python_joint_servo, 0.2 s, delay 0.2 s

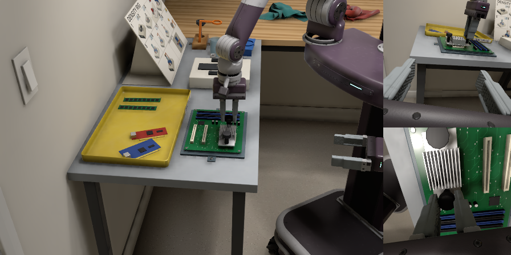R joints -12 26 39 77 0 38 133, 478 -101 870, 1 0 -100, 85 -52 0, 24. L joints 59 61 32 117 -101 -79 149, 316 194 874, 70 -71 -7, -71 -70 -2, 94. Torso joints 686. Base. Camera 1089 895 1609, -36 -75 -55, -89 46 -3
right.servo_j([-0.207, 0.457, 0.684, 1.335, 0.002, 0.656, 2.324])
right.gripper.move(0.024)
left.servo_j([1.031, 1.066, 0.560, 2.039, -1.757, -1.385, 2.601])
left.gripper.move(0.094)
torso.move(0.686)
base.move(0.000, 0.000, 0.000)

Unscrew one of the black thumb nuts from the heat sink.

right.servo_j([-0.207, 0.460, 0.677, 1.342, 0.003, 0.657, 1.342])
right.gripper.move(0.000)
left.servo_j([1.033, 1.066, 0.561, 2.039, -1.759, -1.384, 2.600])
